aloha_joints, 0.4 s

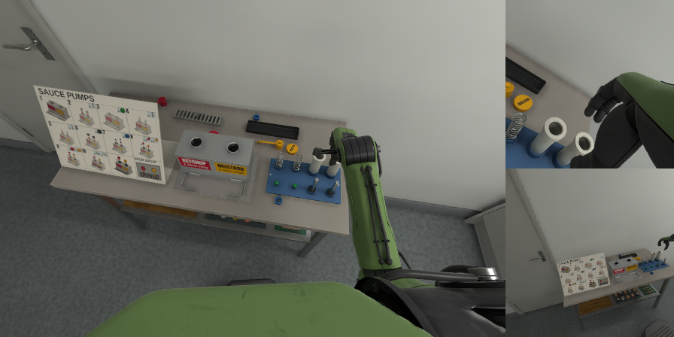R joints 6 15 105 -70 21, 529 -273 232, 9 -5 -99, 95 -29 10, 56, tips 15 12 124, 23 82 125, 6 82 125, -10 40 66. Torso joints 907. Base. Camera 117 -3 865, 50 -2 -87, -4 -100 0
[0.099, 0.265, 1.827, -1.223, 0.364, 0.58, 0.015, 0.012, 0.124, 0.023, 0.082, 0.125, 0.006, 0.082, 0.125, -0.010, 0.040, 0.066, 0.907, 0.000, 0.000, 0.000]

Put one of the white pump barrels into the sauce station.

[0.276, 0.187, 1.587, -1.236, 0.298, 0.58, 0.015, 0.011, 0.124, 0.023, 0.082, 0.125, 0.006, 0.082, 0.125, -0.010, 0.040, 0.067, 0.907, 0.000, 0.000, 0.000]
